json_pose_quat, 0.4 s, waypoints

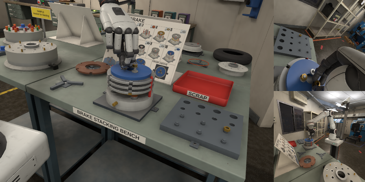R 528 -165 1040, -5 -5 -100, -68 -73 7, 9, tips 20 51 176, 34 80 178, 8 82 178, -14 61 80, -31 59 72. Base. Camera -93 -377 1264, 86 22 -46, 28 -96 7
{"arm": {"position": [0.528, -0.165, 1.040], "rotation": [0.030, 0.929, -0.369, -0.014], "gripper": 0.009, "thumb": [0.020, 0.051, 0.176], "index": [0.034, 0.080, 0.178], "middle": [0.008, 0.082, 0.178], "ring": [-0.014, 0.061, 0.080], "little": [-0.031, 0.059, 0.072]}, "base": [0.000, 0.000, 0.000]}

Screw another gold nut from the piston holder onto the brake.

{"arm": {"position": [0.526, -0.165, 1.037], "rotation": [0.031, 0.927, -0.372, -0.015], "gripper": 0.000, "thumb": [0.020, 0.060, 0.174], "index": [0.033, 0.078, 0.176], "middle": [0.009, 0.077, 0.176], "ring": [-0.015, 0.061, 0.080]}}
